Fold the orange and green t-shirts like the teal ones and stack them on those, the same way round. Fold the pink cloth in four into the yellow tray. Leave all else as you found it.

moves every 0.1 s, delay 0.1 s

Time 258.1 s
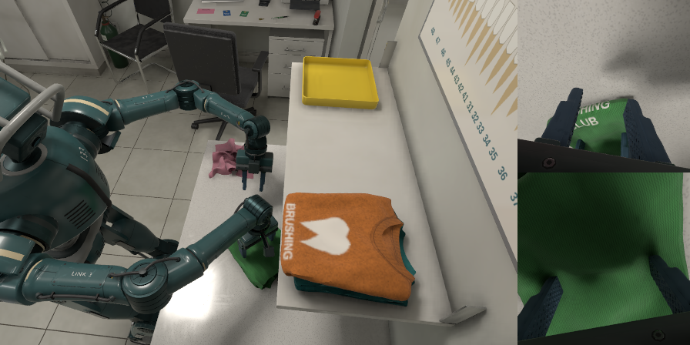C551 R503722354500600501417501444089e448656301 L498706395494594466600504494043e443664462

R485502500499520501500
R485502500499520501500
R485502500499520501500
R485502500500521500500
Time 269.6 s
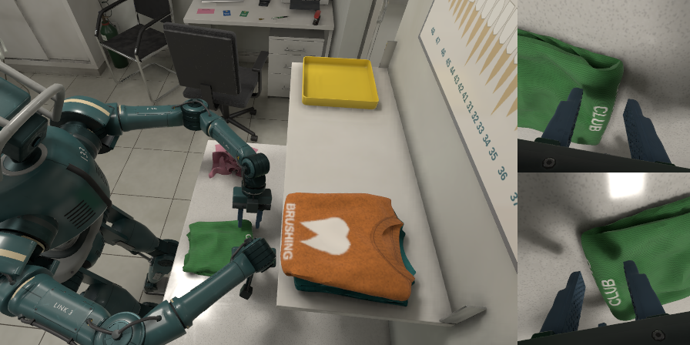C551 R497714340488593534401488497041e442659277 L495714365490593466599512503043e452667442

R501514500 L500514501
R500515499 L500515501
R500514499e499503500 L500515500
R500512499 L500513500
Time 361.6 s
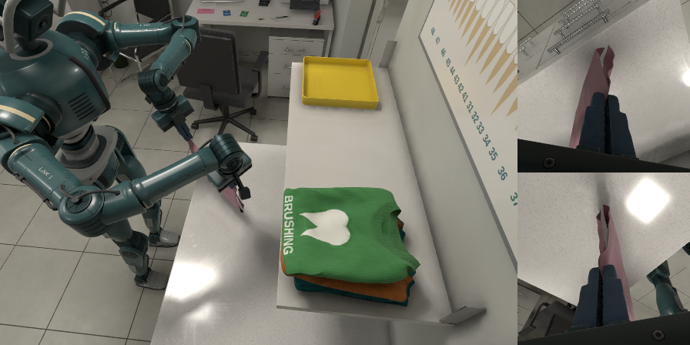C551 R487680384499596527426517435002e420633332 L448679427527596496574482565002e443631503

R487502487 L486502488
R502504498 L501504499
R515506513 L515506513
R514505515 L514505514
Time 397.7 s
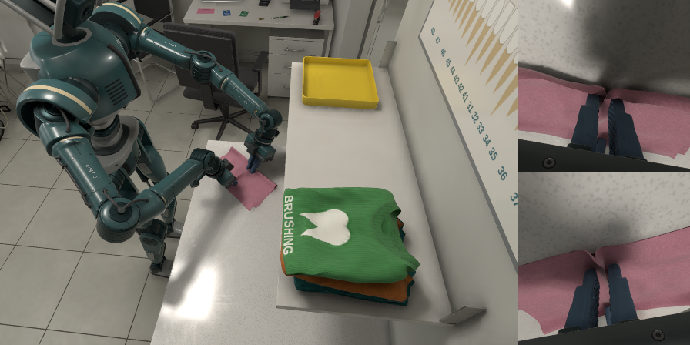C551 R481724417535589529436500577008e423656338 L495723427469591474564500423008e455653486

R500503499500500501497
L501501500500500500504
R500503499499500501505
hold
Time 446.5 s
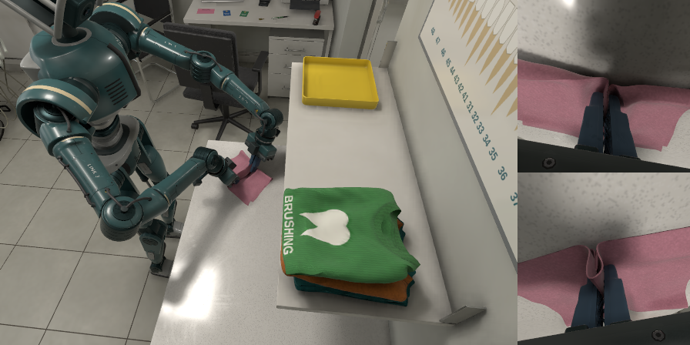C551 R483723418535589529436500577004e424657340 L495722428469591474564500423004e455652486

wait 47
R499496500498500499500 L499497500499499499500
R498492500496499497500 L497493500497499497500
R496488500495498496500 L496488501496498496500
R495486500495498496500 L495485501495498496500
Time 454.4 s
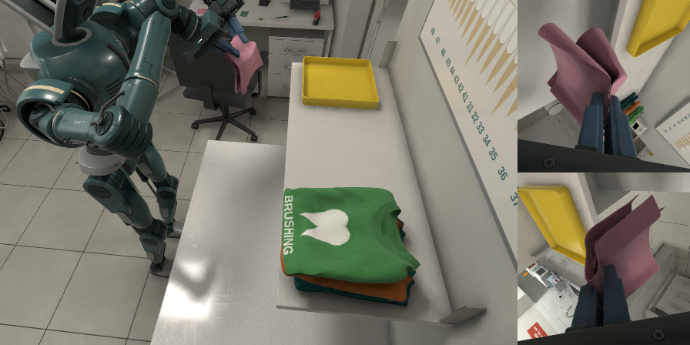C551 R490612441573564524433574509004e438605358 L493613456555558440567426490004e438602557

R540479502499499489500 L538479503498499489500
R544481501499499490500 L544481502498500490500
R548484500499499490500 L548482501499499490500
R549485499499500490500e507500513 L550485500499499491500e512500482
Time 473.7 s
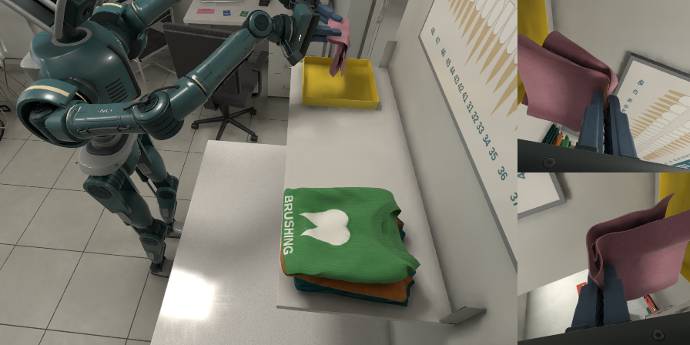C551 R555600442594520526479598501004e449613379 L557600456579518441521402498004e451600530

R520506498500500494500 L521506498500500494500
R518507498499500494500 L519507498499500495500
R518507499499500495500 L518507499499500495500
R517507499500500495500 L516507499499500495500
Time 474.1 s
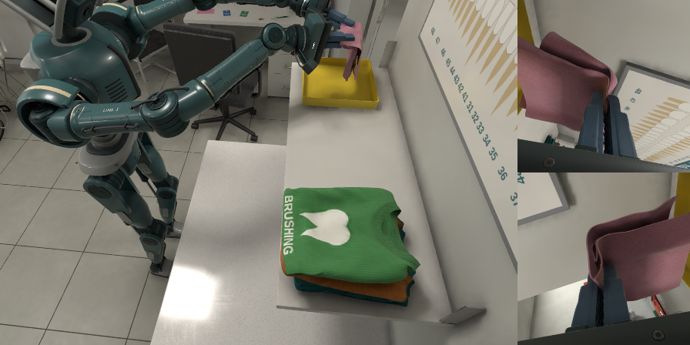C551 R563603441596512526487599501004e451616384 L566602456580512441513401498004e457610523

R515508499500501496500 L515507498500500495500
R514508498500501496500 L514505498500500496500
R512505499500500496500 L512505499499500496500
R507503499 L507505500
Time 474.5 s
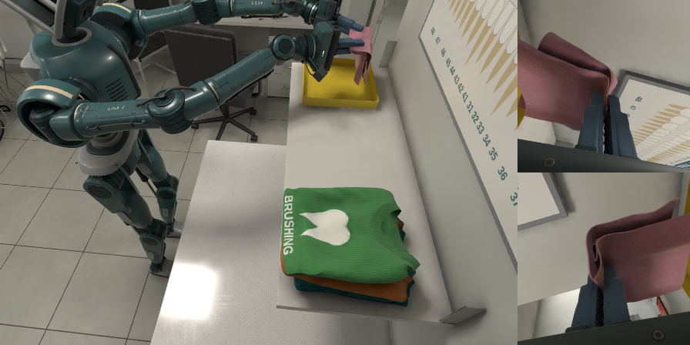C551 R570606440596507526493600501004e453619390 L572605455580506441507400499004e460618515

L503503500500499499500
hold
hold
hold
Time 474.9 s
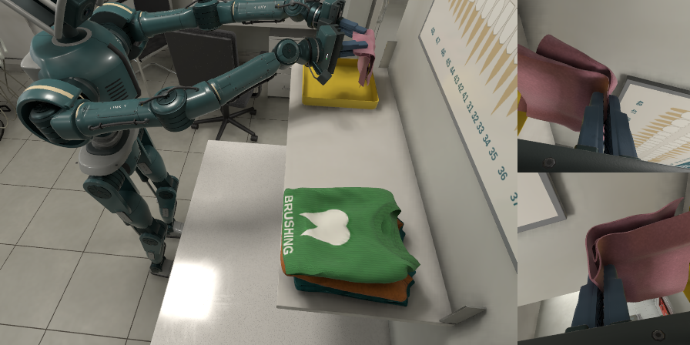C551 R571607440596505526495600501004e453620392 L574606455581504441505400499004e460620511

hold
hold
hold
hold
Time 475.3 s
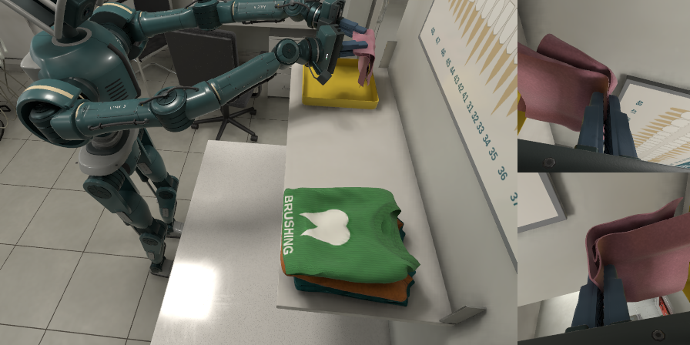C551 R571607440596505526495600501004e453620392 L574606455581504442505400499004e460620511

hold
hold
hold
hold
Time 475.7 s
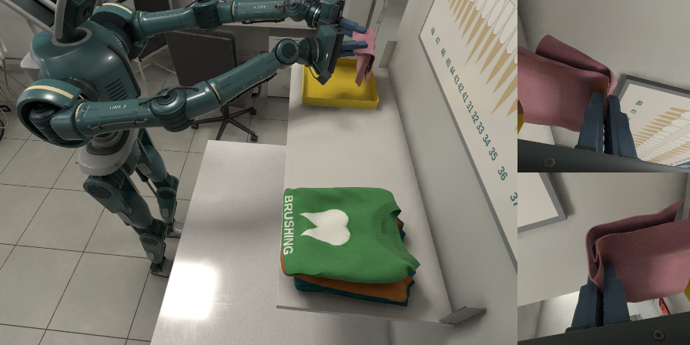C551 R571607440596505526495600501004e453620392 L574606455581504442505400499004e460620511

hold
hold
hold
hold
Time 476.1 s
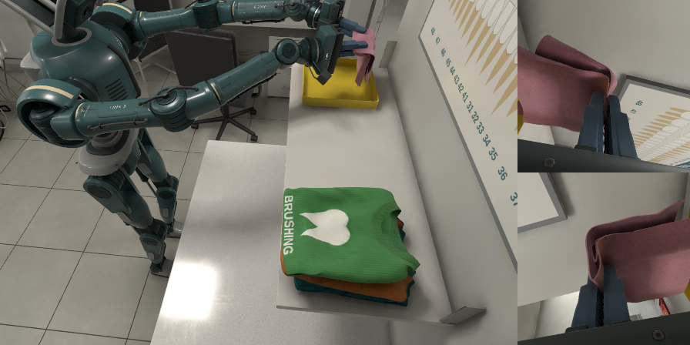C551 R571607440596505526495600501004e453620392 L574606455581504442505400499004e460620511

hold
hold
hold
hold
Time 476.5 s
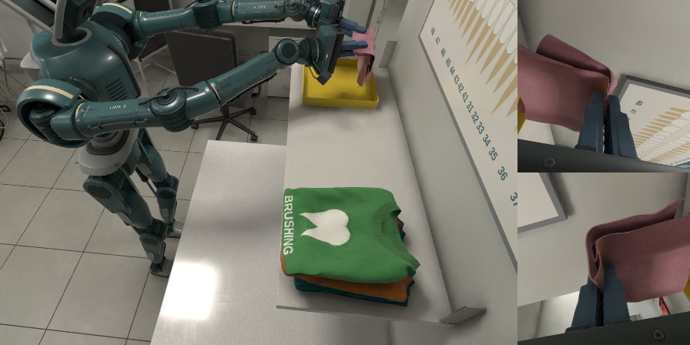C551 R571607440596505526495600501004e453620392 L574606455581504442505400499004e460620511

hold
hold
hold
hold
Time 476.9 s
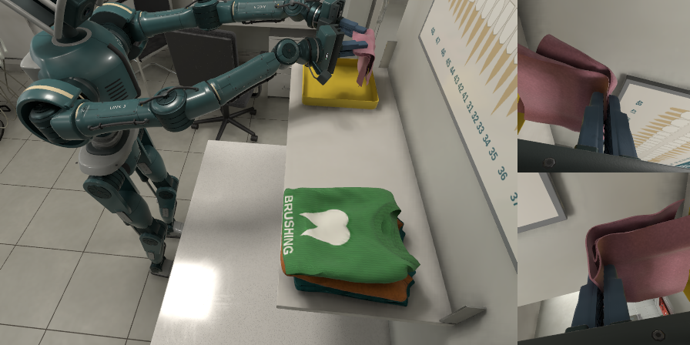C551 R571607440596505526495600501004e453620392 L574606455581504442505400499004e460620511

hold
hold
hold
R502505500 L501504500
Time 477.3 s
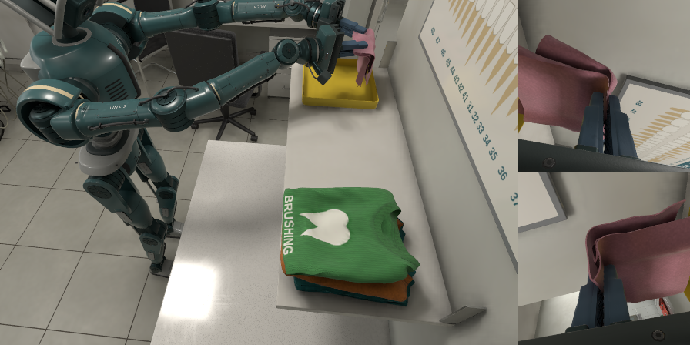C551 R571607440596505526495600501004e453620392 L574606455581504442505400499004e460620511

R504510500 L503509500
R503513500 L503513500
R500512500 L500513500
R495510500 L495509500
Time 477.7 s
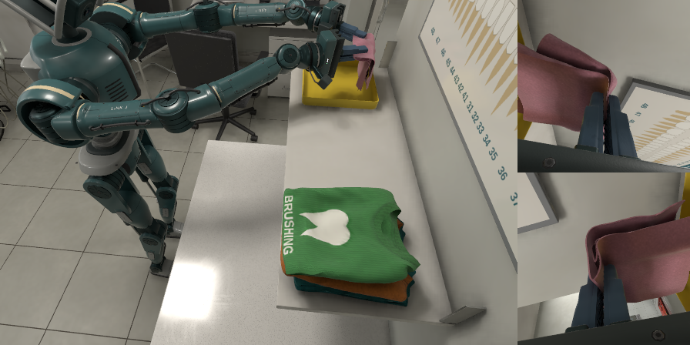C551 R572611440596505526495600501004e453622393 L575610455581505442505400499004e461622511

R491508500 L491507501
R486506501 L486506501
R483506501 L483506501
R481504501 L481506501
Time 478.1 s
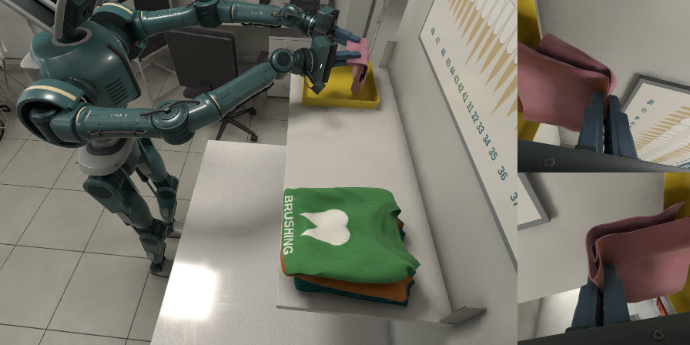C551 R569614440596505526495600501004e453625387 L572613455581504442505400499004e460622520

R482504501 L481505502
R488502501 L487504502
hold
hold
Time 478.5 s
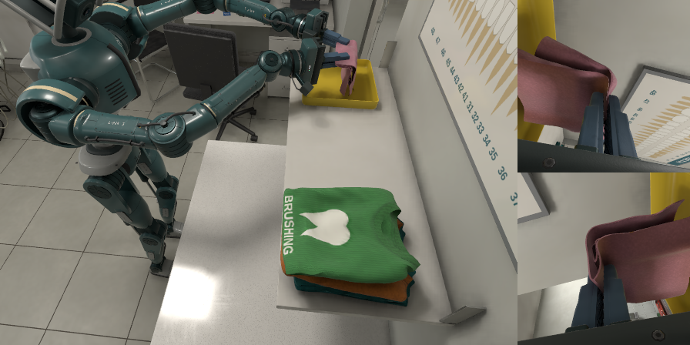C551 R562615441596505526495600501004e452629379 L564615456581504441505400499004e457613528

R501501500
hold
hold
hold
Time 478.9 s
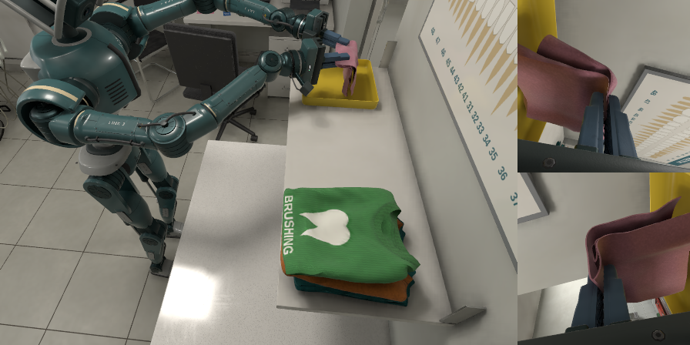C551 R562615441596505526495600501004e452629379 L565615456581504441505400499004e457613529

hold
hold
hold
hold
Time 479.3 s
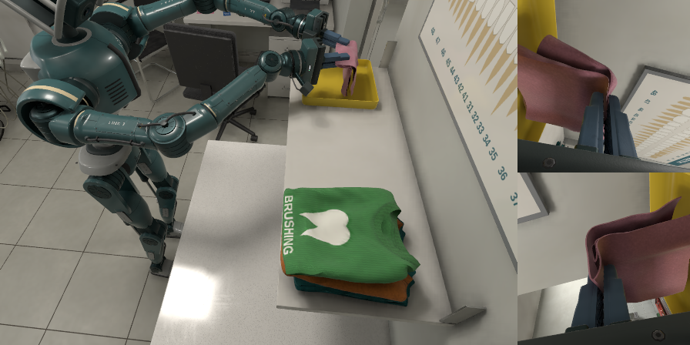C551 R562615441596505526495600501004e452629379 L565615456581504441505400499004e457613529

hold
hold
hold
hold
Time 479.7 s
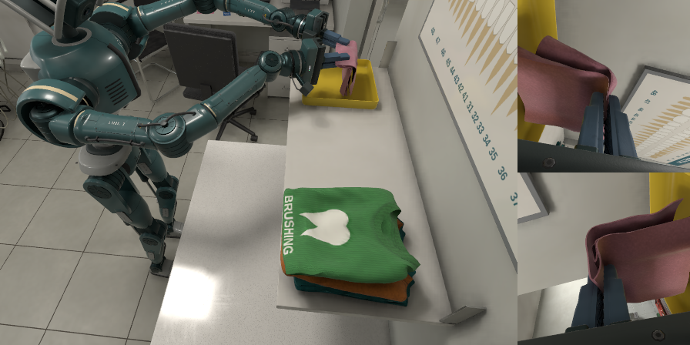C551 R562615441596505526495600501004e452629379 L565615456581504441505400499004e457613529

hold
hold
hold
hold
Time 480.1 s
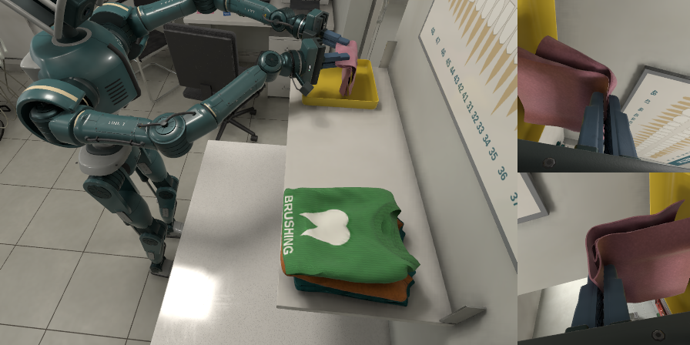C551 R562615441596505526495600501004e452629379 L565615456581504441505400499004e457613529

hold
hold
R497501500500500503500 L497501500500500503500
R493503501500500506500 L493503500501500507500
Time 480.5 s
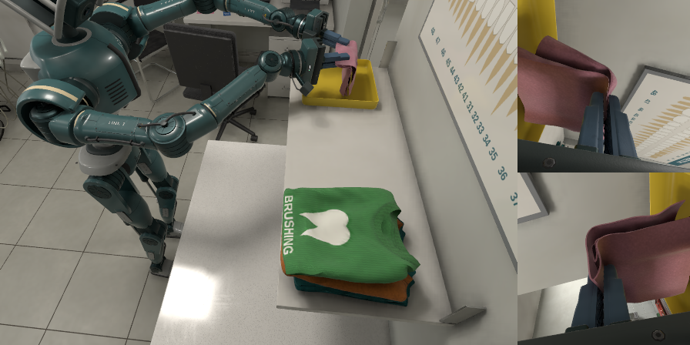C551 R562615441596505526495600501004e452629379 L565615456581504441505400499004e457613529

R489503501501500509500 L489503501501500509500
R486503501501500511500 L486503501501500510500
R484502501501500512500 L484503502501500512500
R482503502501500512500 L481503502502499513500
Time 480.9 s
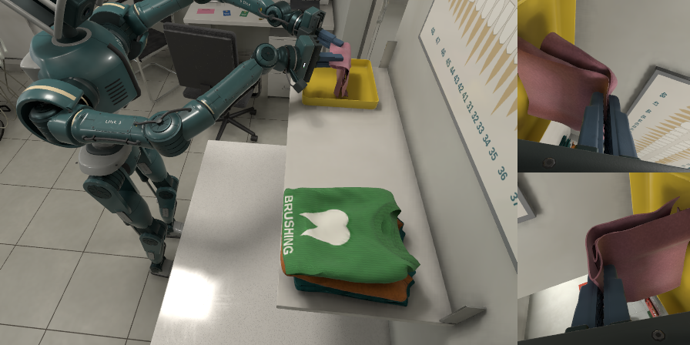C551 R557617441595518526481598502004e451625377 L560617456579516441518402498004e454605529

R480504503502499512500e496487492 L479504502502499513500
R478505502502499513500e496488492 L478505502502499513500e486476501
R479505502502499514500 L479507503502500513500e488481502
R481506503502499514500 L481507502502500513500e490484501
